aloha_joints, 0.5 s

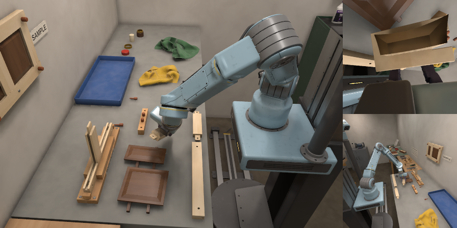R joints -66 46 -49 123 11 35 -57, 443 136 82, 9 -40 -91, 82 -49 29, 35. Torso joints 583. Base. Camera 408 843 745, 3 -77 -63, -100 -6 2
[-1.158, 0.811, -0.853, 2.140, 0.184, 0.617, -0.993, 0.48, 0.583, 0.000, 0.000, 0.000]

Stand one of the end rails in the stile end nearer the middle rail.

[-1.182, 0.817, -0.852, 1.925, 0.419, 0.593, -0.706, 0.00, 0.583, 0.000, 0.000, 0.000]
